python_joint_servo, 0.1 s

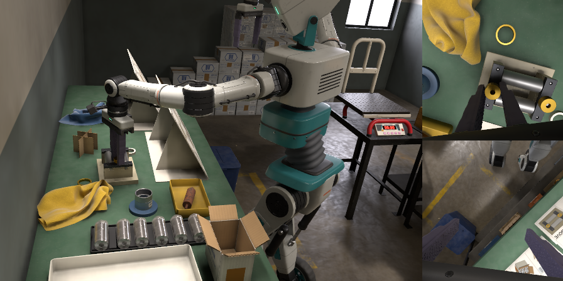R joints 143 26 -114 85 -44 98 -127, 421 -133 397, 0 0 -100, 0 100 0, 128. L joints 59 93 -66 86 -88 83 76, 350 607 89, 0 0 -100, 99 -12 0, 28. Torso joints 353. Base. Camera -661 1343 769, 58 -70 -43, -74 -67 9
right.servo_j([2.495, 0.449, -1.987, 1.489, -0.770, 1.702, -2.225])
right.gripper.move(0.128)
left.servo_j([1.026, 1.619, -1.147, 1.495, -1.536, 1.454, 1.330])
left.gripper.move(0.028)
torso.move(0.353)
base.move(0.000, 0.000, 0.000)

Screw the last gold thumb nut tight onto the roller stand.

left.servo_j([1.008, 1.619, -1.130, 1.496, -1.536, 1.454, 0.816])
left.gripper.move(0.000)
